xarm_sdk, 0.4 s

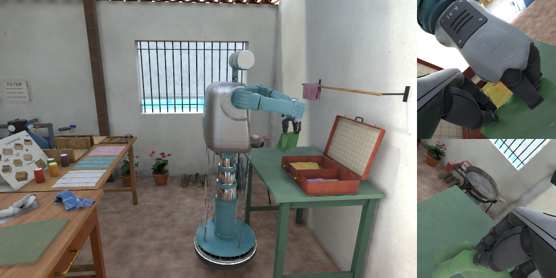R 440 101 243, 0 -1 -100, 0 100 -1, 1, tips 15 35 125, 21 50 126, 5 51 125. L 515 92 243, 0 -1 -100, 0 100 -1, 0, tips 14 -38 125, 20 -52 126, 4 -51 125. Base. Camera -270 -1575 682, 9 96 -27, 100 -9 0
right.set_servo_cartesian([439.9, 100.7, 242.8, -179.7, 0.1, 179.8])
right.set_gripper_position(6)
right.move_thumb(15.0, 34.5, 125.2)
right.move_index(20.9, 49.9, 125.5)
right.move_middle(5.2, 50.5, 125.4)
left.set_servo_cartesian([514.5, 92.4, 243.0, -179.6, -0.1, -179.8])
left.set_gripper_position(0)
left.move_thumb(14.4, -37.6, 125.3)
left.move_index(20.2, -52.5, 126.0)
left.move_middle(4.2, -50.7, 125.2)
base.move(0.0, 0.0, 0.0)

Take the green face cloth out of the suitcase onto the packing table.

right.set_servo_cartesian([439.6, 99.8, 242.9, -179.8, 0.1, 179.8])
right.set_gripper_position(0)
right.move_thumb(18.0, 65.9, 111.4)
right.move_index(18.8, 29.1, 115.2)
right.move_middle(5.0, 41.0, 120.3)
left.set_servo_cartesian([514.8, 91.6, 243.1, -179.7, 0.0, -179.9])
left.move_thumb(18.9, -69.9, 110.6)
left.move_index(19.2, -32.1, 116.4)
left.move_middle(4.9, -41.4, 119.9)
base.move(-0.1, 49.5, 0.1)
